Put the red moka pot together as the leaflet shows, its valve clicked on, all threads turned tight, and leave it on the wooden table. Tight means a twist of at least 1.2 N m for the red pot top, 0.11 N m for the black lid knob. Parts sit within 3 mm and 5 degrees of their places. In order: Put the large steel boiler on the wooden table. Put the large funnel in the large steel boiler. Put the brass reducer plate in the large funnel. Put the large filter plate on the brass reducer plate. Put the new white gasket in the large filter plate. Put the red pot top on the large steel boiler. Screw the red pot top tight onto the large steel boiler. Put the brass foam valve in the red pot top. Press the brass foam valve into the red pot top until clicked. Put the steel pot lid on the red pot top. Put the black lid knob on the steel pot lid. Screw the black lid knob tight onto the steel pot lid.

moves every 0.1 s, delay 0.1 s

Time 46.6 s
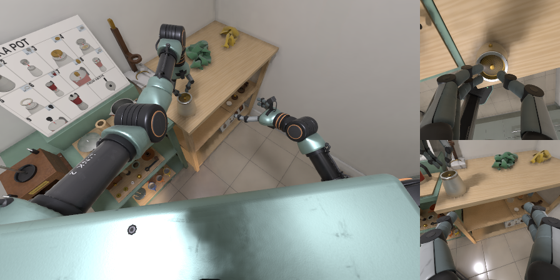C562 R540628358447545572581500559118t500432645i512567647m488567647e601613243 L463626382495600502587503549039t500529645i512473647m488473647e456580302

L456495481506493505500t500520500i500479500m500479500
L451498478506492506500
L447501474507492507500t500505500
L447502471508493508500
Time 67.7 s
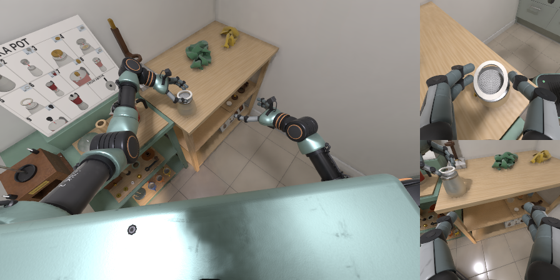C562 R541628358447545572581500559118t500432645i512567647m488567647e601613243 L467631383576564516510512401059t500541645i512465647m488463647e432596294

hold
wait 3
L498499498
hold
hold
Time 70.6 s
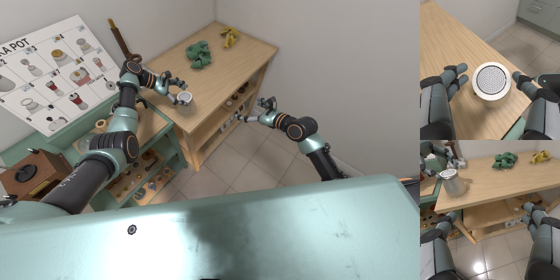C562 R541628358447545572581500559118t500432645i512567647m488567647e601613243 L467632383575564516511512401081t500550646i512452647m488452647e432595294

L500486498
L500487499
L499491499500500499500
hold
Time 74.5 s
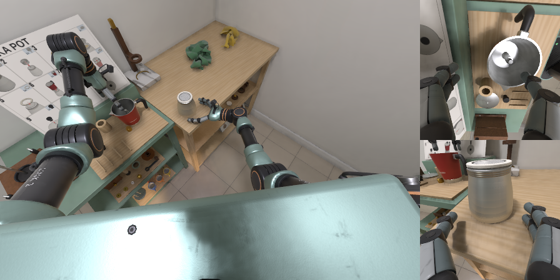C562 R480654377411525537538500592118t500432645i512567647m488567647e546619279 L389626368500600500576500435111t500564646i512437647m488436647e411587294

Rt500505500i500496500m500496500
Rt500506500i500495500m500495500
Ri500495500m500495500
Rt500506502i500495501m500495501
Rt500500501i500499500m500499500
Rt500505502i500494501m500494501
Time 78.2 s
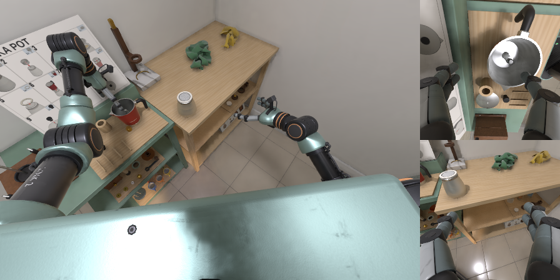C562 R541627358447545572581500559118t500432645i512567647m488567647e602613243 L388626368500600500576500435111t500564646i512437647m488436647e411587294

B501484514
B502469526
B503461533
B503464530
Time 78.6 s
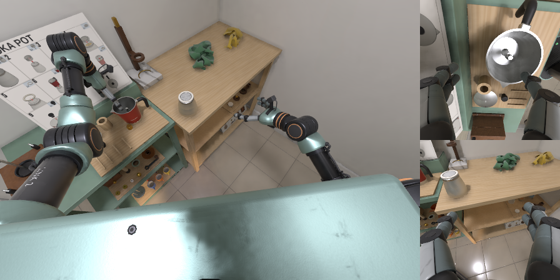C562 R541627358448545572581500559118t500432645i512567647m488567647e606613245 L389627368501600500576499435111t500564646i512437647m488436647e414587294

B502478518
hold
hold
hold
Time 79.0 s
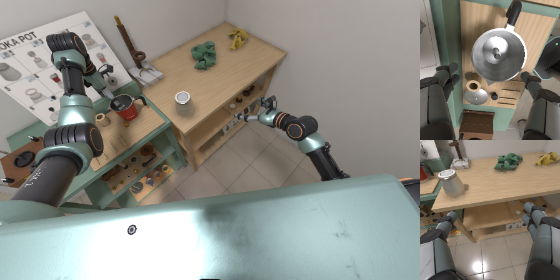C562 R540627358447545572581501559118t500432645i512567647m488567647e599614243 L387626368500600500576500435111t500564646i512437647m488436647e408587294

hold
hold
hold
hold
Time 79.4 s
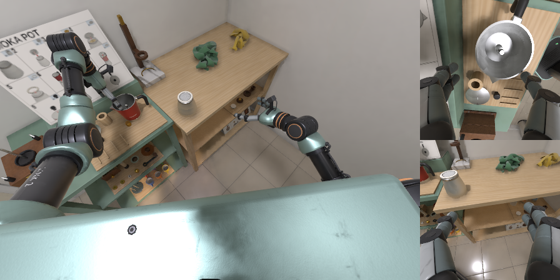C562 R540627358447545572581500559118t500432645i512567647m488567647e601614243 L388626368500600500576500435111t500564646i512437647m488436647e410587294

hold
hold
hold
L504496499500502500500
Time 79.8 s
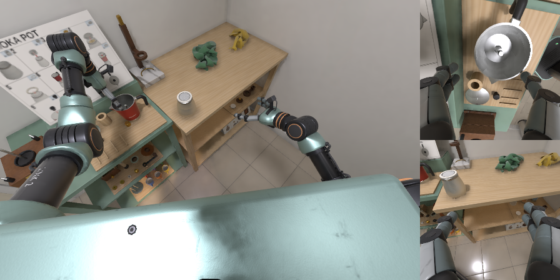C562 R541627358447545572581500559118t500432645i512567647m488567647e602613243 L388626368500600500576500435111t500564646i512437647m488436647e411587294

L508494500500505500500
L514494502500509500500
L518496502500512500500
L518500502500512500500
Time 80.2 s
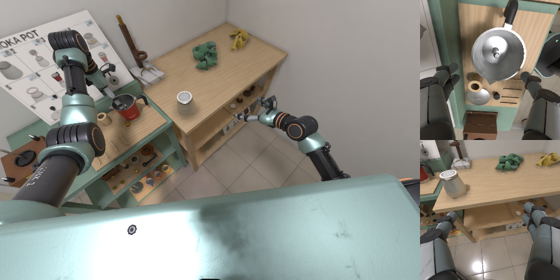C562 R541627358447545572581500559118t500432645i512567647m488567647e602613243 L392625369500600500571500430111t500564646i512437647m488436647e412587295

L514503502500509500500
L507503501500505500500
L503503499
hold
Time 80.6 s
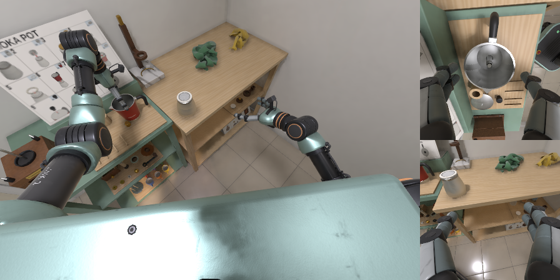C562 R541627358447545572581500559118t500432645i512567647m488567647e601614243 L397626370500600500561500421111t500564646i512437647m488436647e416588296

hold
hold
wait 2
R494502501501498501500
R486505504501497501500
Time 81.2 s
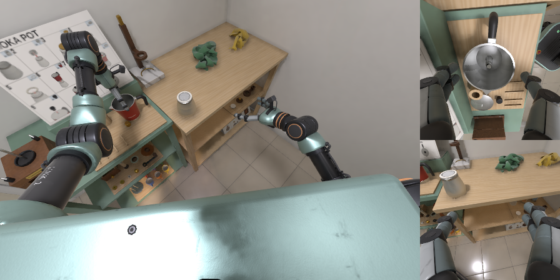C562 R540627358447545572581500559118t500432645i512567647m488567647e600614243 L398626370500600500561500421111t500564646i512437647m488436647e416589296

R476509507501494502500 L499499499
R467513510502492502500
R459516513503490503500
R454518515503488504500
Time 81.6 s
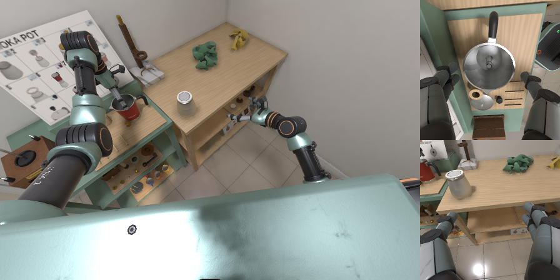C562 R528632362439542567574501567118t500432645i512567647m488567647e580624247 L397626370500600500561500421111t500564646i512437647m488436647e416588296

R451520516503487504500
R448522517504487504500
R447522517504487504500
R446522517504487504500
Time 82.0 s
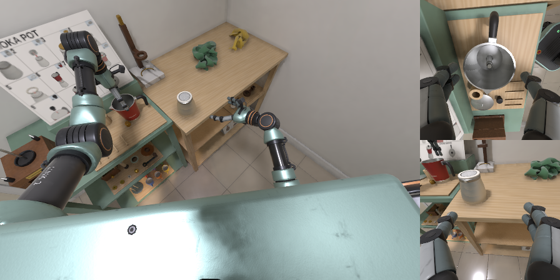C562 R506642369425534556560502580118t500432645i512567647m488567647e559626259 L397626370500600500561500421111t500564646i512437647m488436647e416588295

R450521516503487504500
R457519514503489503500
R467515512503491502500
R475512508502493502500
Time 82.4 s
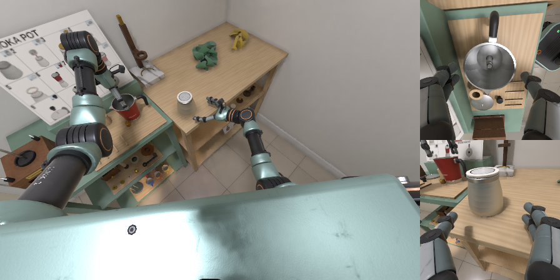C562 R485650375414527543545501589118t500432645i512567647m488567647e547621274 L398626370500600500561500421111t500564646i512437647m488436647e416589295

R486508504
R494504501500499500500
hold
hold
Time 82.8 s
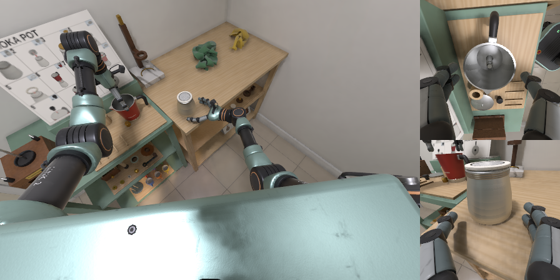C562 R479654377411525539540500592118t500432645i512567647m488567647e545619278 L398626370500600500561500421111t500564646i512437647m488436647e416589295

hold
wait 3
R502499500
hold
hold
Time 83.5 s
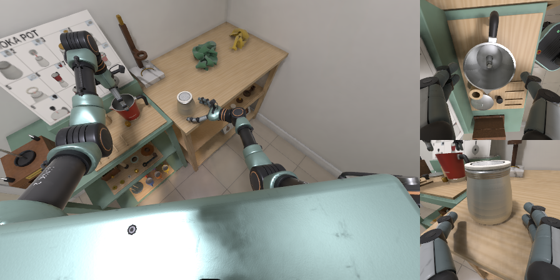C562 R479654378411525539540500591118t500432645i512567647m488567647e546619279 L398626370500600500561500421111t500564646i512437647m488436647e416589295

R500498499
R499498499 L501499499501501500500
R495499501 L501502499501502500500
R491500503 L501506499500503500500
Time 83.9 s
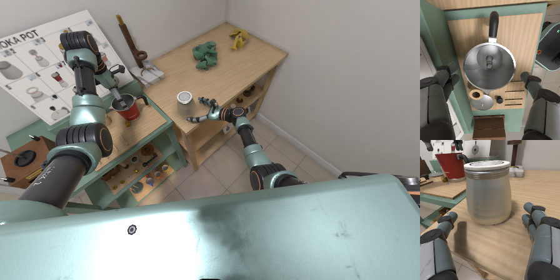C562 R479654378411525539540500591118t500432645i512567647m488567647e545619279 L398626370500600500560500420111t500564646i512437647m488436647e416589295

R484500507 L500511499500503500500
R479501509 L500514499
R478500510 L500511499500501500500
R477499510 L501507499t500496500i500504500m500503500
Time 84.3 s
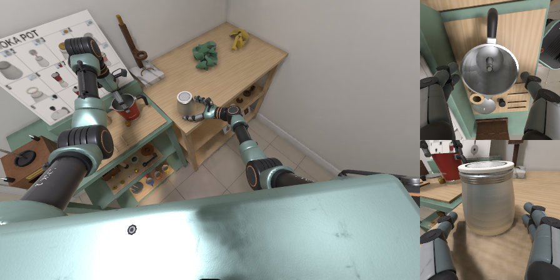C562 R472654381411525539540500592118t500432645i512567647m488567647e541616283 L397631370500600500557500418111t500564646i512437647m488436647e416590294

R479499509 L501502499t500488500i500511500m500511500
R479499508 L501500498i500511500
R484499506 Lt500497500i500501500m500501500
R489499504t500506500i500497500m500497500 Lt500492501i500506501m500505501
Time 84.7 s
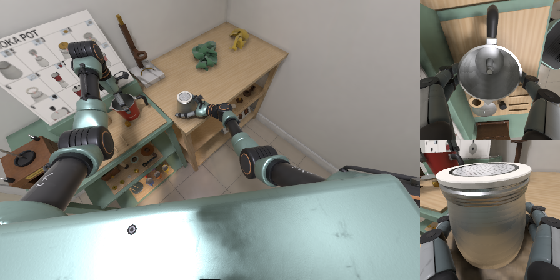C562 R463655385411525539540500592118t500432645i512567647m488567647e536610291 L398633370500600500557500418096t500557646i512444647m488444647e417591294

R493499502t500514500i500489500m500489500 Lt500479501i500516501m500515501
R496498501t500501500i500489500m500489500 Lt500470500i500523501m500522501
R498498500i500502500m500489500 Li500523500
R500498499500499500500m500489500 Lt500468497i500527499m500525499
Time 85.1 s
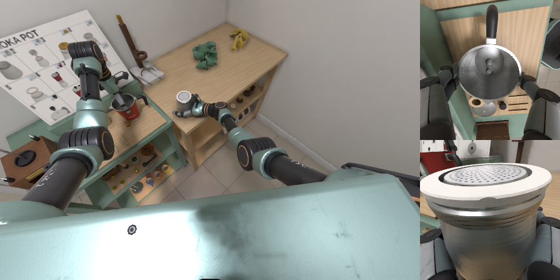C562 R459655387411525539540500591102t500439646i512557647m488557647e534606296 L398633370500600500557500418093t500555646i512445647m488445647e417591294

Rm500489500
Rm500489500
Rt500502500m500501500
Rt500512501i500495501m500498500
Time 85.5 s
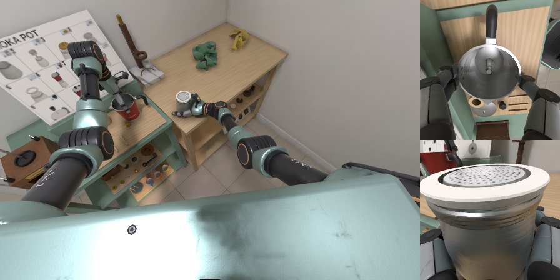C562 R459655387411525538540500592104t500434646i512564647m488546647e534605296 L398633370500600500557500418093t500555646i512445647m488445647e417591294

Rt500512501i500494501m500498500
Rt500510501i500494501m500494500 L501498499
Rt500505500i500495500m500491499 L501495499
Rt500505500i500494500m500489499 L501491499
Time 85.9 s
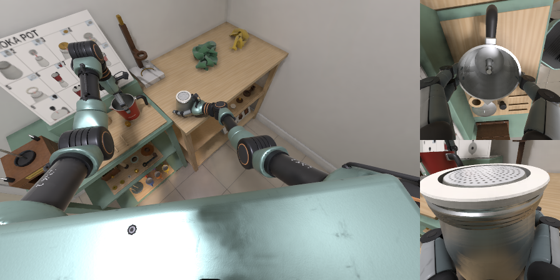C562 R459655387411525538540500592090t500446646i512558648m488546647e534605296 L398633370500600500557500418093t500555646i512445647m488445647e417591294

Rt500506500i500494500m500488499 L501485499
Rt500509500i500494500m500486499 L501483499
Rt500510500m500485499 L501487499
Rt500510500i500497500m500484499
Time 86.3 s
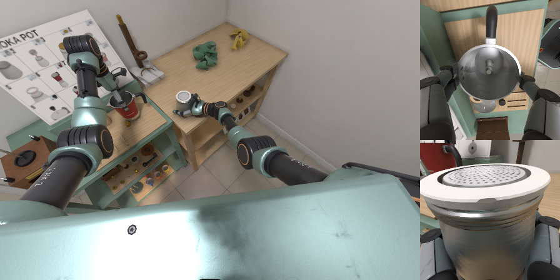C562 R459655387411525538540500592084t500447646i512552648m488545646e534605296 L398628370500600500557500418093t500555646i512445647m488445647e417590294

hold
Rt500512500i500498500m500482499
hold
Rt500514500i500497500m500481498
hold
R502497498t500515500i500496500m500479498 L502497499
hold
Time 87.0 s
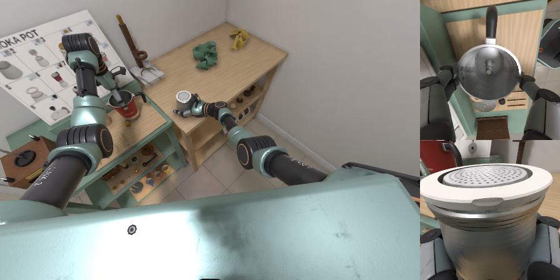C562 R459655387411525538540500592082t500448645i512549647m488544646e534605296 L398628370500600500557500418093t500555646i512445647m488445647e417589295

Rt500517500i500496501m500478498
R501498498
Rt500519500i500496501m500476498
Rt500520499m500476497 L503496499502499500500
L506493500503496500500
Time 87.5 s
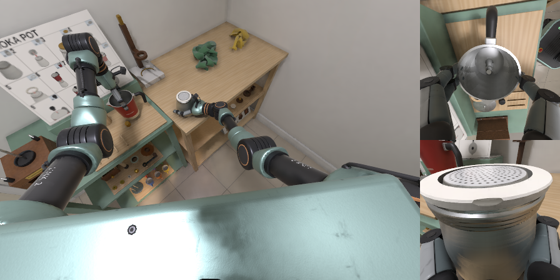C562 R459655387411525538540500592080t500449645i512547648m488544646e535605296 L398627370500600501558501418093t500555646i512445647m488445647e417590294

Rt500522499i500495500m500474497 L512488502506490499500
L519481505510482497500
Rt500524498i500494500m500473496 L526476506512477495500
L530472508513473494500
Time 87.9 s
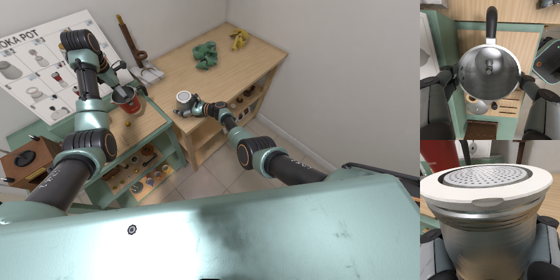C562 R459655387411525538540500592079t500449645i512546647m488544646e535606296 L406620373502599515576508435093t500555646i512445647m488445647e419594292

Rt500525498i500494501m500471496 L533472508512471492500
L536472509512469489500
Rt500527498i500493501m500470495 L538474509510468487500
L537477508507469486500
